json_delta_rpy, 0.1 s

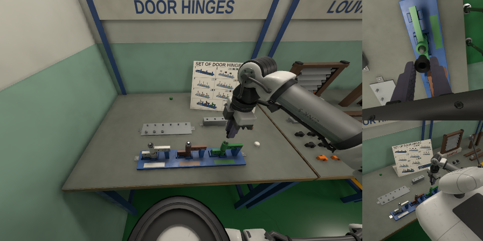R 542 -201 174, 1 0 -100, -100 1 -1, 23. Base. Camera 252 -3 518, 72 -3 -69, -4 -100 0

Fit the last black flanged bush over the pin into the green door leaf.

{"arm": {"position": {"x": 0.5, "y": -0.5, "z": -5.7}, "grip": 0.18}}
